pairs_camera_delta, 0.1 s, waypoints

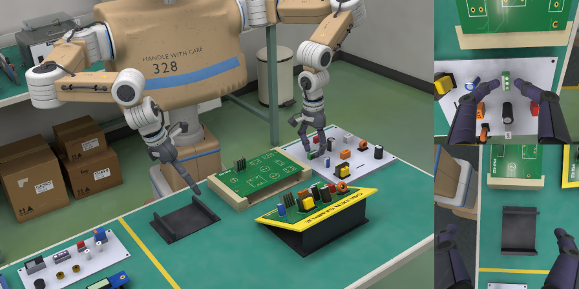R -96 87 1413, 35 69 63, 54 40 -74, 126, tips 0 -91 135, 0 90 136. L 289 18 1612, 8 85 51, -55 -39 74, 25, tips 0 22 146, 0 -20 146. Base. Camera 898, -8 -86 -51

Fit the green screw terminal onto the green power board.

R: position x=+0 y=+0 z=+0 thumb thumb_x=+0 thumb_y=+0 thumb_z=-1 index index_x=+0 index_y=+1 index_z=+0 | L: position x=+1 y=+6 z=+3 rotation rx=-0.2 ry=+0.5 rz=+0.3 grip=-13 thumb thumb_x=+0 thumb_y=-7 thumb_z=+0 index index_x=+0 index_y=+8 index_z=+0 | base forward=+0 left=+0 turn_left=+0.0
